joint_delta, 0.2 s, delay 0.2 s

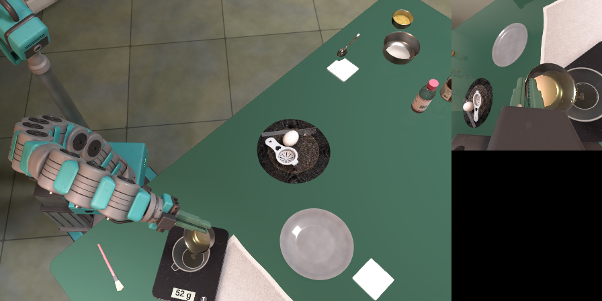R joints 24 -3 17 19 -13 22 21, 460 -301 911, 77 -6 -64, -54 -59 -60, 5. Torso joints 182. Camera 570 -624 1945, -6 46 -89, 100 5 -4

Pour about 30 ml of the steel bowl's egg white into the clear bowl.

R516495523505507489519495
